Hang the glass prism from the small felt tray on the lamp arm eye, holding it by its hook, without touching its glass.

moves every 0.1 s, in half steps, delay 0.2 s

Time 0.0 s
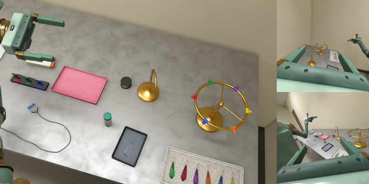C559 R564654252443507582582507557110e547692175 L456631366599507491490510401110e394689335

hold
L508508499498498504500
L524522500493494511500
L538534498488488519500
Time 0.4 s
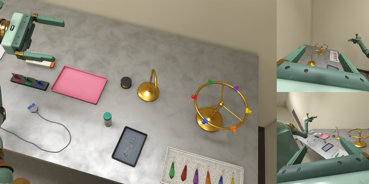C559 R564654252443507582582507557110e547692175 L457631366599507491490510401110e394689335

L549544495486486523492
L553550491483486526500
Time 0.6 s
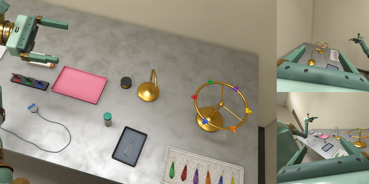C559 R564654252443507582582507557110e547692175 L460634367599512493493506400110e394689335

L553552489481484528491
L554552483481482528500
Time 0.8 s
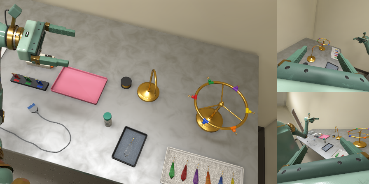C559 R564654252443507582582507557110e547692175 L466639366598521498498500400102e393689334

L554552479483484526492
L553552475483484526500e504486517
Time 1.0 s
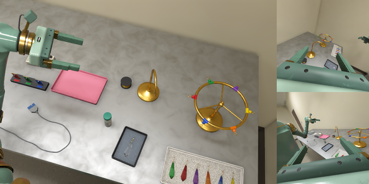C559 R564654252443507582582507557110e547692175 L472645365595531502504493400093e392689334

L549552473481484528491e508480523
L549550471481484528500
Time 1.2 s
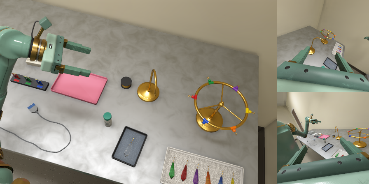C559 R564654252443507582582507557110e547692175 L478651362591541505511487401085e392687336

L548550467483484528492
L546550465483484528500
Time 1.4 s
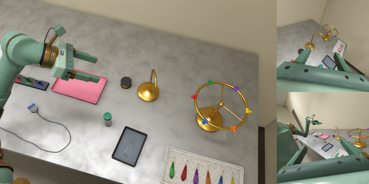C559 R564654252443507582582507557110e547692175 L483657360586551507519482404076e393685338

L544548464481484526491
L542548462481484528500
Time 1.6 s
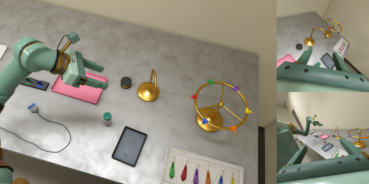C559 R564654252443507582582507557110e547692175 L488662356579560509527478406068e394682342

L540548460481484528491
L538548460483484528500
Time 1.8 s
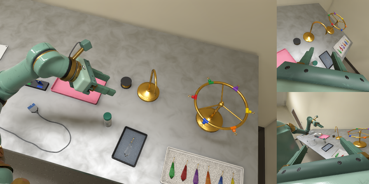C559 R564654252443507582582507557110e547692175 L493668352572568509535474410059e397677346

L536548460483484528492
L532546459481484526500e566478525
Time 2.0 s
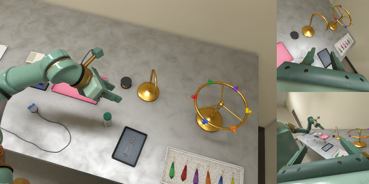C559 R564654252443507582582507557110e547692175 L497673348564576508543473414050e402673351

L530546459481484526491e562474522
L528546461481484528500e565476517
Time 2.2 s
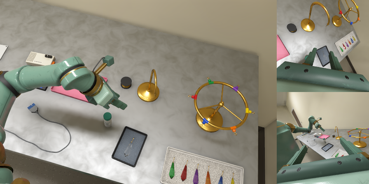C559 R564654252443507582582507557110e547692175 L501679344555583507551473419042e410672354

L526546462481484528492e563480511
L524546464481484526500e560484506
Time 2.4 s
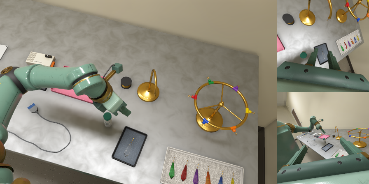C559 R564654252443507582582507557110e547692175 L504684339546589504559473424033e416669356

L520544466483484526491e556490502
R498498500 L515544467483484526500e555496498
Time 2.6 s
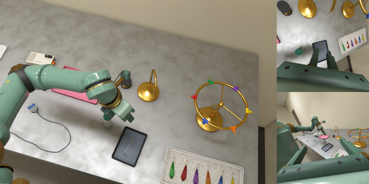C559 R564654252443507582582507557110e547692175 L507689335536593500567474430025e423667357

L515544469481484526500e551498495
L513544473481484528500e547504491
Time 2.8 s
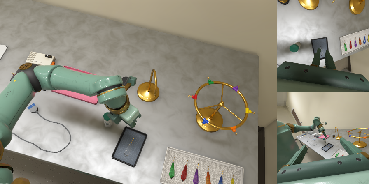C559 R564654252443507582582507557110e547692175 L509694332526596496573477436016e430665357

L510542477481484528500
L506544479481484526500
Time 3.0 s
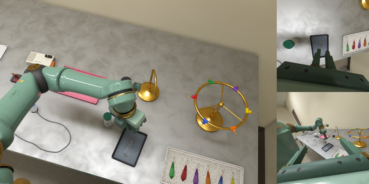C559 R564654252443507582582507557110e547692175 L511699329517598490579481442016e435665357

L502544484483484524500
L499542488483486524500
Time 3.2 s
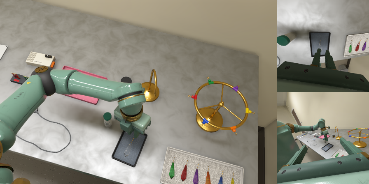C559 R564654252443507582582507557110e547692175 L512704326507598484584486448016e440666355

L499534494486488523500
L496530498488490519500
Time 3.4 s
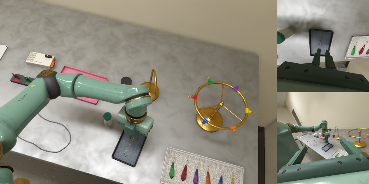C559 R564654252443507582582507557110e547692175 L512709325499598478588491454016e444668354

L496524500490490515500
L498516500493494509500
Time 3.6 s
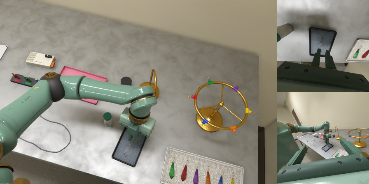C559 R564654252443507582582507557110e547692175 L512712324491596472591496458016e446669352

L498504500498498504500
L498500500
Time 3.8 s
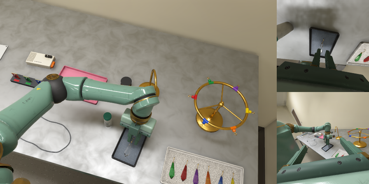C559 R564654252443507582582507557110e547692175 L512715324488594469592499462016e448670351

hold
hold
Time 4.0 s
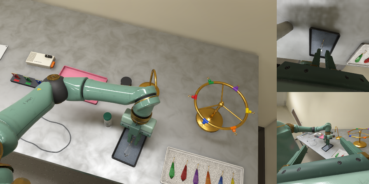C559 R564654252443507582582507557110e547692175 L512715324487594468592500462016e448671351

L499506506
L499518514
L496526518500502500500
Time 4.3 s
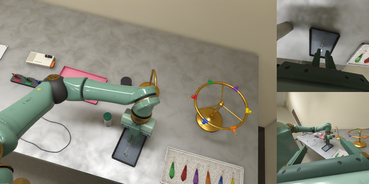C559 R564654252443507582582507557110e547692175 L512715325487594468592500462016e448671351

L497526514
L497518508
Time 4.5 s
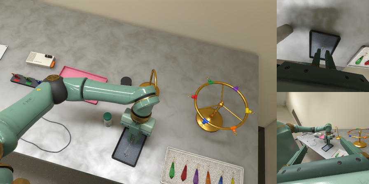C559 R564654252443507582582507557110e547692175 L512718326487594468592500462016e448671351

L500508502
hold
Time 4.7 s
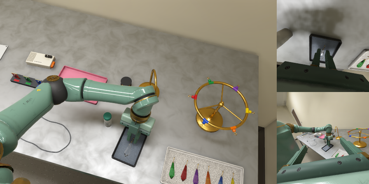C559 R564654252443507582582507557110e547692175 L511721328486594468592500461016e447672351

hold
hold
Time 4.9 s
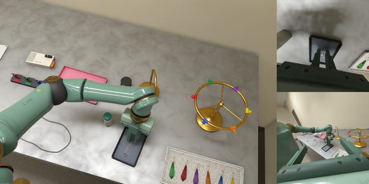C559 R564654252443507582582507557110e547692175 L512721328487594468592500461016e447672351

hold
hold
L498498500
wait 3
L500504498502502500500
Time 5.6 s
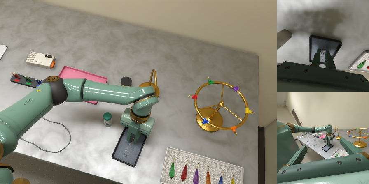C559 R564654252443507582582507557110e547692175 L511721328487594468592500461016e447672351

L500508498
L500508500
L500506500
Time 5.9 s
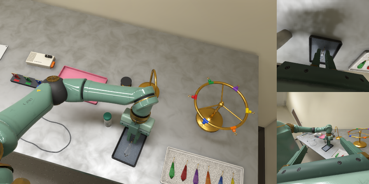C559 R564654252443507582582507557110e547692175 L511722328486594469592500461016e447672351

hold
hold
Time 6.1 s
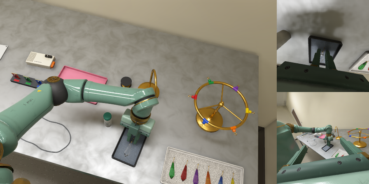C559 R564654252443507582582507557110e547692175 L512723328486594469592500460016e447672350

L498500500500500498484
hold
